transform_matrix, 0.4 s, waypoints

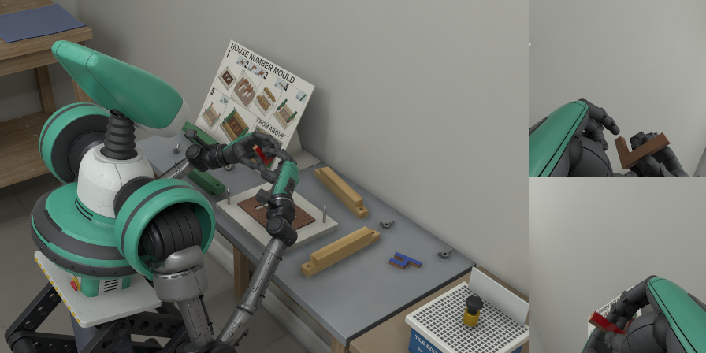R 439 -15 215, 4 100 2, 85 -4 52, 7, tips 14 34 125, 24 56 126, 6 56 125, -10 43 56, -22 42 51. L 463 6 198, 2 -100 3, -87 -3 -49, 34, tips 15 -13 124, 15 -81 126, 6 -43 75, -10 -40 66, -21 -39 59. Base. Camera -401 -1174 1089, 49 68 -55, 81 -59 0
right matrix: -0.523 0.852 0.036 0.439 -0.001 -0.043 0.999 -0.015 0.852 0.523 0.023 0.215; gripper: 0.007; thumb: 0.014 0.034 0.125; index: 0.024 0.056 0.126; middle: 0.006 0.056 0.125; ring: -0.010 0.043 0.056; little: -0.022 0.042 0.051
left matrix: -0.492 -0.870 0.017 0.463 0.015 -0.028 -1.000 0.006 0.870 -0.492 0.026 0.198; gripper: 0.034; thumb: 0.015 -0.013 0.124; index: 0.015 -0.081 0.126; middle: 0.006 -0.043 0.075; ring: -0.010 -0.040 0.066; little: -0.021 -0.039 0.059
base: 0.000 0.000 0.000

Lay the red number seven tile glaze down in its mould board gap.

right matrix: -0.522 0.852 0.036 0.439 -0.001 -0.043 0.999 -0.015 0.853 0.522 0.023 0.215; gripper: 0.000; thumb: 0.015 0.046 0.121; index: 0.022 0.051 0.124; middle: 0.006 0.051 0.123; little: -0.021 0.041 0.052
left matrix: -0.492 -0.871 0.017 0.463 0.014 -0.027 -1.000 0.006 0.871 -0.491 0.026 0.197; gripper: 0.026; thumb: 0.015 -0.019 0.124; index: 0.015 -0.076 0.126; middle: 0.006 -0.043 0.074; little: -0.021 -0.039 0.060
